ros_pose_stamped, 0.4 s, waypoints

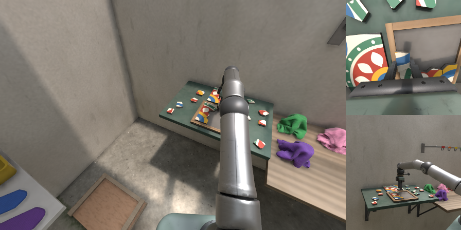R 748 -131 65, 0 0 -100, -90 44 0, 36. Camera 14 154 664, 72 4 -70, 5 -100 0
pose: {position: {x: 0.7484, y: -0.1305, z: 0.0652}, orientation: {x: 0.528, y: -0.849, z: 0.001, w: 0.001}}
gripper: {position: 0.0358}

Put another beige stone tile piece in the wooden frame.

pose: {position: {x: 0.7475, y: -0.1325, z: 0.0554}, orientation: {x: 0.525, y: -0.851, z: 0.001, w: 0.001}}
gripper: {position: 0.0302}
